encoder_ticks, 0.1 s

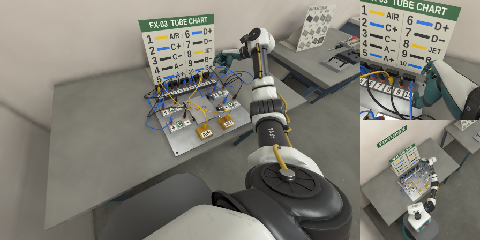R joints 55 52 66 71 -85 0, 581 -526 93, 4 46 -89, 100 -8 0, 35, tips 15 14 113, 15 83 116, 6 44 74, -10 40 65, -21 39 59. Torso joints 208. Base. Head -27 48. Camera 142 -41 486, 46 -30 -84, -45 -89 7
2671,2644,2802,2861,1079,2042,35,15,14,113,15,83,116,6,44,74,-10,40,65,-21,39,59,208,0,0,2048,1742,2594

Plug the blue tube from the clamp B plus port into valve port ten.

2769,2643,2751,2825,1017,2027,40,14,9,116,15,85,118,6,43,73,-10,41,65,-21,39,59,208,0,0,2048,1742,2594
